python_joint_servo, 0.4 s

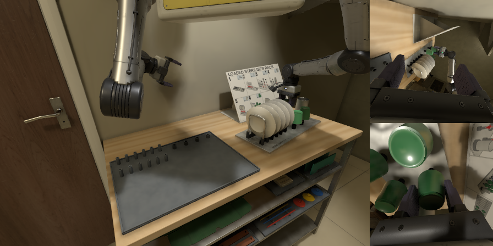R joints 27 34 -47 73 44 -75 77, 496 -312 104, 0 -1 -100, 78 62 -1, 48. L joints -33 0 25 136 69 -72 21, 276 248 310, 65 -61 -45, 24 -39 89, 94. Torso joints 623. Base. Camera -530 -31 474, 86 25 -45, 25 -97 -6
right.servo_j([0.479, 0.592, -0.821, 1.276, 0.761, -1.310, 1.350])
right.gripper.move(0.048)
left.servo_j([-0.578, -0.001, 0.441, 2.376, 1.204, -1.262, 0.363])
left.gripper.move(0.094)
torso.move(0.623)
base.move(0.000, 0.000, 0.000)

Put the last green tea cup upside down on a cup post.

right.servo_j([0.477, 0.570, -0.825, 1.227, 0.751, -1.278, 1.333])
right.gripper.move(0.038)
